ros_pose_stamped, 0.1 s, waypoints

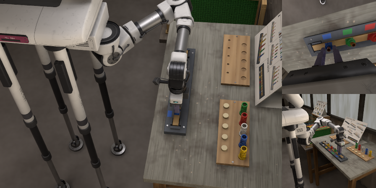R 550 -145 951, 0 0 -100, -2 100 0, 24. Base. Camera 683 -1177 2352, -16 60 -78, 98 18 -7
pose: {position: {x: 0.5496, y: -0.1446, z: 0.9513}, orientation: {x: 0.010, y: -1.000, z: 0.000, w: 0.000}}
gripper: {position: 0.0243}
base: {forward: 0.0000, left: 0.0000, turn_left: 0.000}

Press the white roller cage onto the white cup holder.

pose: {position: {x: 0.5536, y: -0.1456, z: 0.9673}, orientation: {x: 0.010, y: -1.000, z: -0.001, w: 0.001}}
base: {forward: 0.0001, left: 0.0000, turn_left: 0.000}
